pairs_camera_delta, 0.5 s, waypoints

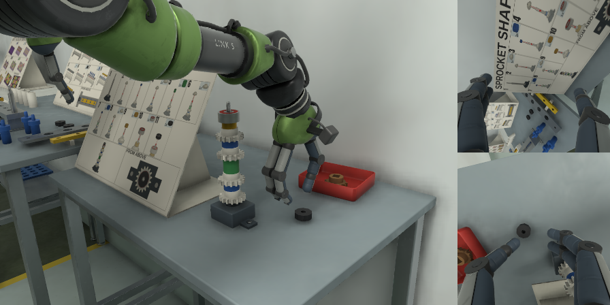R 116 63 689, 3 95 31, -80 21 -57, 43, tips 0 -31 145, 12 30 147, -12 30 147. L -319 -184 866, 37 48 79, -33 87 -37, 126, tips 0 75 145, 12 -74 147, -12 -74 147. Base. Camera 350, -4 -95 -32

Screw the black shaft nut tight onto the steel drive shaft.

R: position x=+19 y=+20 z=+21 rotation rx=+0.3 ry=-1.7 rz=-1.3 grip=+1 thumb thumb_x=+0 thumb_y=+0 thumb_z=+0 index index_x=+0 index_y=+0 index_z=+0 middle middle_x=+0 middle_y=+0 middle_z=+0 | L: position x=+0 y=+0 z=+0 | base forward=+0 left=+0 turn_left=+0.0
